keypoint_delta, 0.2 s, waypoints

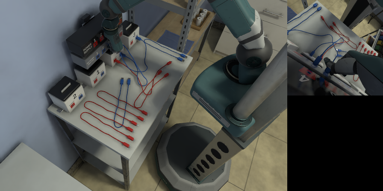R -133 675 728, -52 77 38, 61 64 -47, 0, tips 60 57 108, 20 42 119, 5 40 64. Base. Camera 841, 4 82 56, 100 -5 0

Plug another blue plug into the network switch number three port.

R500499501500502499500502499t500502498i501503500m500500500 B500500500
